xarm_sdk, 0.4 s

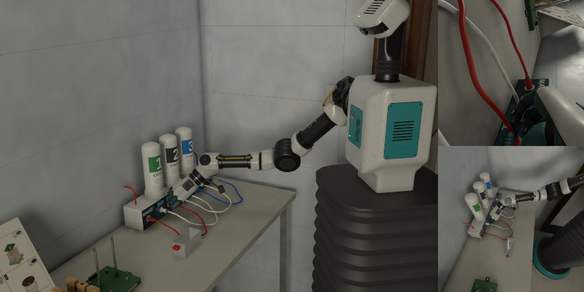R 602 -451 853, 52 -36 -77, 59 81 2, 0, tips 20 36 105, 20 55 106, 7 44 65, -10 41 58, -22 41 53. Base. Camera 561 1135 1646, -9 -94 -33, -99 11 -4
arm.set_servo_cartesian([601.9, -451.2, 852.8, 178.8, 39.3, 143.2])
arm.set_gripper_position(0)
arm.move_thumb(20.4, 35.7, 105.3)
arm.move_index(20.1, 55.3, 106.3)
arm.move_middle(6.7, 43.7, 64.6)
arm.move_ring(-9.7, 41.3, 57.7)
arm.move_little(-21.5, 40.8, 52.9)
base.move(0.0, 0.0, 0.0)

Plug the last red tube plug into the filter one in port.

arm.set_servo_cartesian([610.8, -461.6, 858.7, 178.9, 40.2, 142.8])
arm.move_thumb(18.6, 46.0, 101.5)
arm.move_index(20.8, 45.4, 102.7)
arm.move_middle(6.6, 44.1, 63.6)
arm.move_ring(-10.2, 42.2, 56.5)
arm.move_little(-21.5, 41.7, 51.4)
base.move(0.2, -0.2, 0.0)
